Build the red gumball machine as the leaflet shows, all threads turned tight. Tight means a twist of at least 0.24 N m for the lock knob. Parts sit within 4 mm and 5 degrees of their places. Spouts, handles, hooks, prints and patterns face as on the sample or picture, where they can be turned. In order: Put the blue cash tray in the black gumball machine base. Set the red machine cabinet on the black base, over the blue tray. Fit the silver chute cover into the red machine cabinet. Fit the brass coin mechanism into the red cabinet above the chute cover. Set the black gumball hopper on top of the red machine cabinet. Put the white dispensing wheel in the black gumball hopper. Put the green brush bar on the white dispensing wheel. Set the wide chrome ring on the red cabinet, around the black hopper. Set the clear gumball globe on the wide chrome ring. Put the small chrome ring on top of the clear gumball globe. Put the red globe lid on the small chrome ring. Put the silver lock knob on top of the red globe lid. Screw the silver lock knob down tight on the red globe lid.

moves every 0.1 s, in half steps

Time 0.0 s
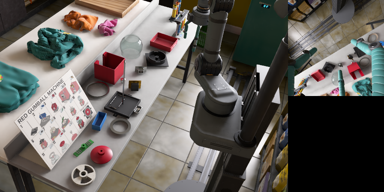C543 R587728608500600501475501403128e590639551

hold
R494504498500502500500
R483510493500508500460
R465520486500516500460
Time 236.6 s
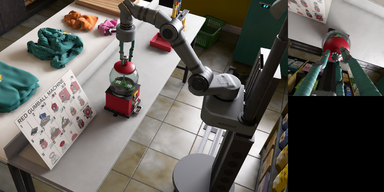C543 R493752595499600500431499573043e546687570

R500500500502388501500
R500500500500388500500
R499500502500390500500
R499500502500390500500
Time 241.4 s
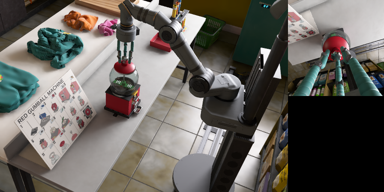C543 R493752595499600501498499600049e546689569

hold
hold
R500498500
R500488500
R500472500
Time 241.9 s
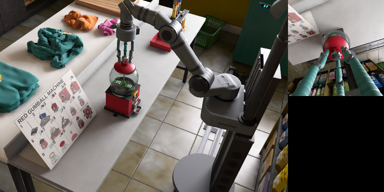C543 R493750595499600501499499600049e546688569

R507448496
R517428492
R534426485
R546436478
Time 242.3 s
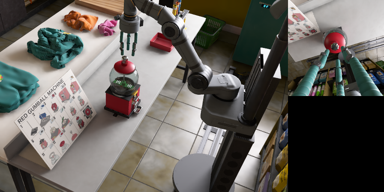C543 R498736593499600501499499600049e548684570

R542456477
R528474483
R512490493
hold
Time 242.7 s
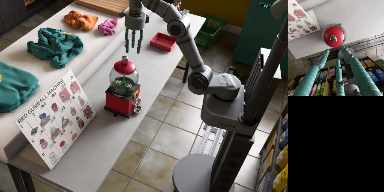C543 R503731590499600501499499600049e554680568

hold
hold
hold
hold
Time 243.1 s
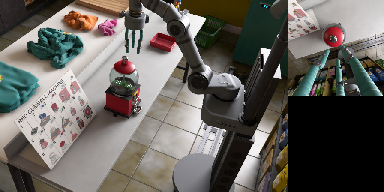C543 R503731590499600501499499600049e553680568

hold
hold
hold
hold
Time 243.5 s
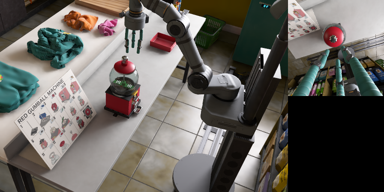C543 R503731590499600501499499600049e553680568

done
